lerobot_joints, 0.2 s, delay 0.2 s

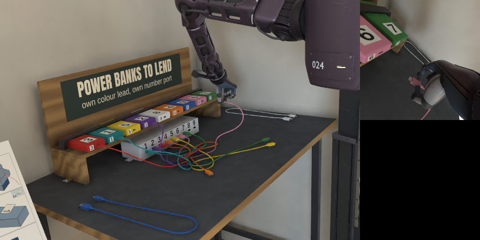R joints -54 121 -67 102 -36 6 -60, -16 -591 942, 0 0 -100, -93 -36 0, 2, tips 17 28 90, 20 46 91, 6 38 53, -9 36 47, -18 35 42. Torso joints 753. Base. Camera 836 576 1322, -47 -84 -29, -86 51 -9
{"j1.pos": -54.4, "j2.pos": 120.9, "j3.pos": -66.6, "j4.pos": 101.9, "j5.pos": -35.9, "j6.pos": 5.8, "j7.pos": -60.1, "grip.pos": 2, "thumb_x.pos": 16.6, "thumb_y.pos": 27.9, "thumb_z.pos": 90.1, "index_x.pos": 20.5, "index_y.pos": 46.4, "index_z.pos": 91.4, "middle_x.pos": 5.7, "middle_y.pos": 37.9, "middle_z.pos": 52.9, "ring_x.pos": -8.7, "ring_y.pos": 36.3, "ring_z.pos": 47.1, "little_x.pos": -18.4, "little_y.pos": 35.2, "little_z.pos": 42.4, "t1.pos": 752.8, "forward.pos": 0.0, "left.pos": 0.0, "turn_left.pos": 0.0}

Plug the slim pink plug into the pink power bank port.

{"j1.pos": -57.6, "j2.pos": 120.2, "j3.pos": -63.6, "j4.pos": 97.2, "j5.pos": -34.3, "j6.pos": 9.0, "j7.pos": -57.4, "grip.pos": 0, "thumb_x.pos": 18.0, "thumb_y.pos": 37.5, "thumb_z.pos": 85.8, "index_x.pos": 17.1, "index_y.pos": 37.7, "index_z.pos": 85.5, "middle_x.pos": 5.7, "middle_y.pos": 37.9, "middle_z.pos": 52.8, "ring_x.pos": -9.1, "ring_y.pos": 35.7, "ring_z.pos": 47.0, "little_x.pos": -17.9, "little_y.pos": 34.9, "little_z.pos": 42.6, "t1.pos": 752.8, "forward.pos": 0.1, "left.pos": 0.1, "turn_left.pos": 0.0}
